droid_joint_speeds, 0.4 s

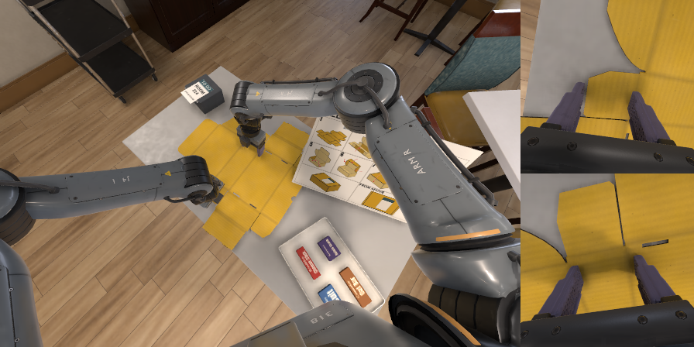R joints 91 10 -124 64 -60 15 23, 580 -123 815, -1 0 -100, -83 -56 1, 69. L joints 98 13 -127 105 -55 -15 35, 451 74 820, 24 2 -97, 57 -82 12, 59. Torso joints 480. Base. Head -20 69. Camera 213 -20 1507, 34 -13 -93, -35 -94 0

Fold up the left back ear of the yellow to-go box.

[0.00, 0.00, 0.00, -0.01, 0.00, 0.00, 0.00, 0.26, -0.01, -0.06, 0.03, -0.08, -0.02, 0.04, 0.00, 0.37, 0.000, 0.000, 0.000, 0.000, 0.00, 0.00]
